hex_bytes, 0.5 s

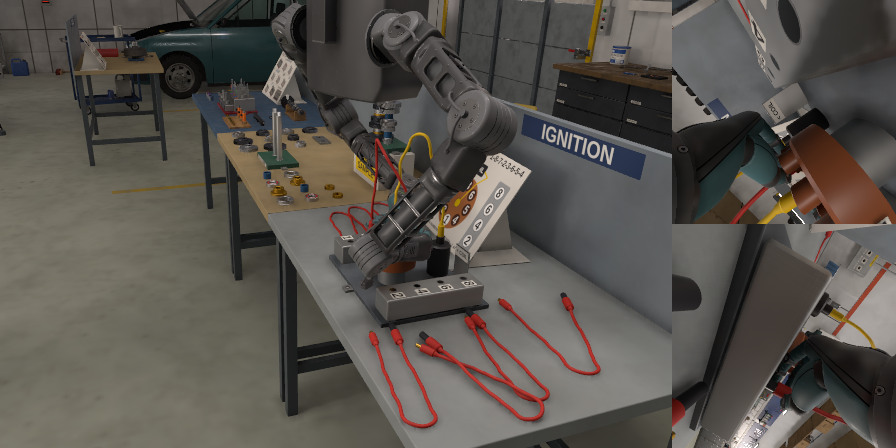R 113 607 1397, -82 15 -56, 57 3 -82, 11, tips 3 32 124, 29 56 125, 4 60 125, -14 57 122. L 196 577 1268, 6 11 99, -99 -10 7, 8, tips 9 -33 125, 21 -56 127, 4 -55 128, -13 -47 122. Base. Camera 1500, 1 39 92, 100 -2 0

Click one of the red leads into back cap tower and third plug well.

8128687D3800800800FFF80080080080080080080080080080080080080F79E7D2800800800FFF800800800800800800800800800800800800800800800
